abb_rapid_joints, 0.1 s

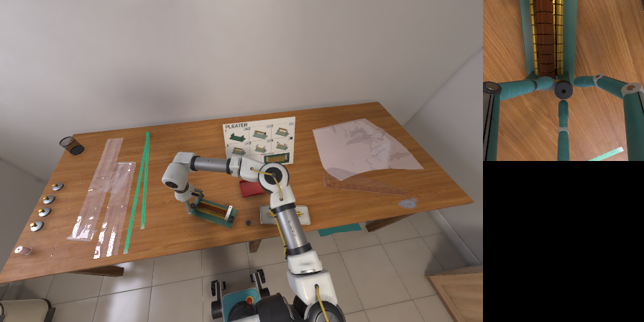R joints 112 2 -104 72 -72 82 127, 544 154 898, 1 0 -100, -50 87 0, 35, tips 0 -24 199, 21 12 199, -21 12 200. Torso joints 251. Camera 163 -17 1764, 57 -12 -82, -20 -98 0
MoveAbsJ [112.3,2.1,-103.9,72.4,-72.3,82.0,127.4], vmax, fine, tool0;
g_MoveTo 35.4;
Set_thumb [0.0,-24.3,199.5];
Set_index [20.9,12.3,199.4];
Set_middle [-20.7,11.7,199.6];
Set_torso [250.6];

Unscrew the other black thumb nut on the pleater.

MoveAbsJ [113.1,1.9,-105.1,72.3,-71.0,81.2,146.1], vmax, fine, tool0;
Set_index [20.9,12.4,199.4];
Set_middle [-20.9,11.7,199.7];
